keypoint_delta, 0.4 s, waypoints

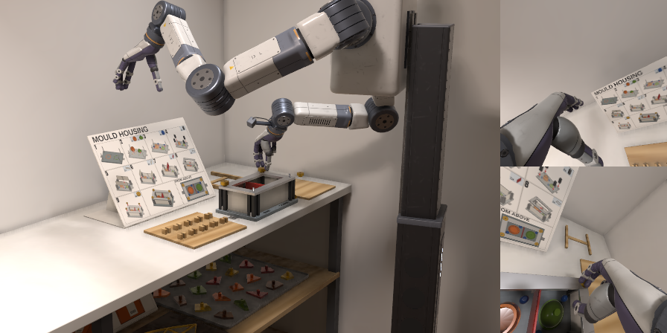R 46 540 2139, 0 100 1, -42 -1 91, 34, tips 16 24 124, 23 73 125, 6 72 125, -10 40 65, -21 39 58. L -307 239 1854, 0 100 0, 91 0 -40, 96, tips 15 12 123, 21 -106 124, 4 -106 125, -13 -107 122, -28 -104 102. Base. Camera 666, 0 25 97, 100 0 0

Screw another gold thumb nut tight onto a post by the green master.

R495503536519499521479500472t499497500i501499500m500499500r500500501l500499501 L501499501500501500500501500 B500500500
